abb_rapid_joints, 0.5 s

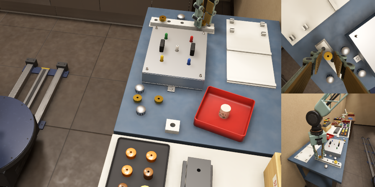R joints -16 66 66 0 49 -119, 985 274 45, 0 0 -100, -71 -71 0, 38. Torso joints 227. Camera 916 -806 782, -10 66 -74, 99 17 1
MoveAbsJ [-16.0,65.5,65.7,-0.1,48.7,-118.9], vmax, fine, tool0;
g_MoveTo 38.4;
Set_torso [227.0];

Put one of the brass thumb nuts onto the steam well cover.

MoveAbsJ [-16.0,65.6,65.6,-0.1,48.8,-118.9], vmax, fine, tool0;
g_MoveTo 0.4;
